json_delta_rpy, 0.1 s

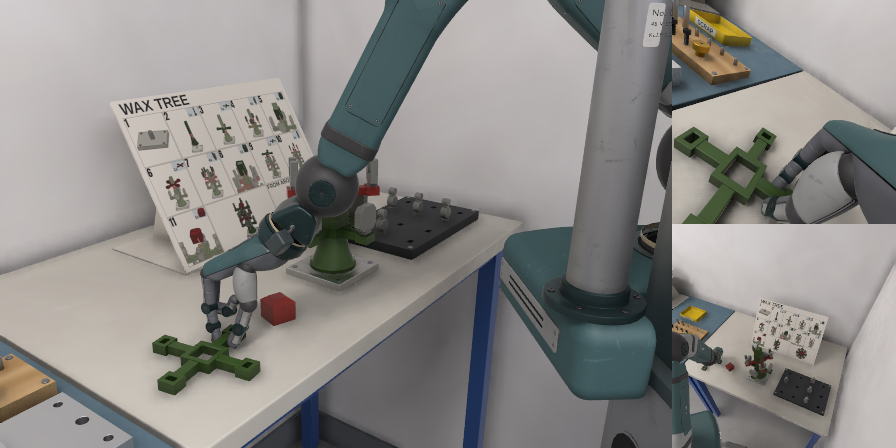R 140 545 816, -21 12 -97, 48 88 0, 3, tips 15 33 125, 16 59 127, 6 44 74. Base. Camera -572 439 1220, 94 -5 -34, -5 -100 1

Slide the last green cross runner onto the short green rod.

{"arm": {"grip": 0.00, "thumb": {"thumb_x": 0.0, "thumb_y": 3.3, "thumb_z": -0.7}, "index": {"index_x": 0.0, "index_y": -2.5, "index_z": -0.6}, "middle": {"middle_x": 0.0, "middle_y": 0.0, "middle_z": -3.1}}}
